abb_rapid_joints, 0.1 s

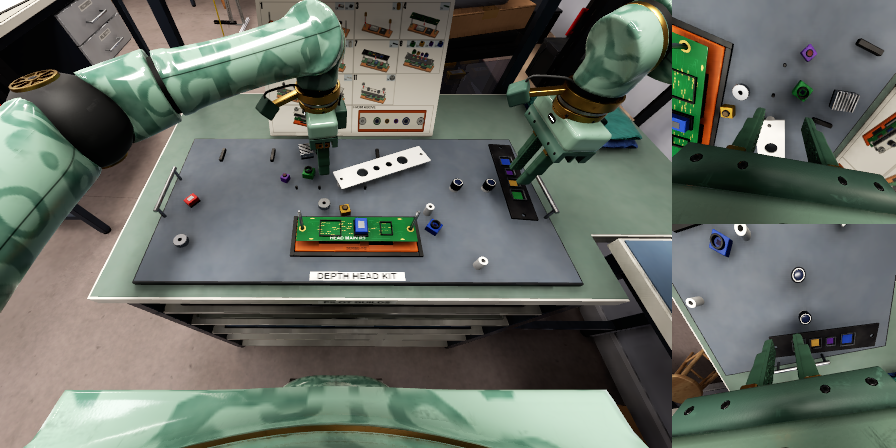R joints 115 62 -106 104 -116 101 -80, 496 -333 112, 0 1 -100, 100 -1 0, 25. L joints 95 10 -85 73 120 -113 18, 560 28 80, -1 0 -100, 99 15 -1, 50. Torso joints 254. Base. Head 0 58. Camera 171 0 454, 53 0 -85, 0 -100 0
T_ROB_R: MoveAbsJ [115.3,61.6,-106.4,104.1,-115.6,101.2,-79.7], vmax, fine, tool0;
T_ROB_R: g_MoveTo 24.9;
T_ROB_L: MoveAbsJ [95.0,10.4,-84.6,73.0,120.2,-112.9,18.0], vmax, fine, tool0;
T_ROB_L: g_MoveTo 49.8;
Set_torso [254.1];
Set_base [0.0,0.0,0.0];
Set_head [0.0,58.0];

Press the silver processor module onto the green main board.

T_ROB_L: MoveAbsJ [93.6,7.8,-82.5,58.8,116.4,-111.9,8.5], vmax, fine, tool0;
Set_head [-0.1,57.9];
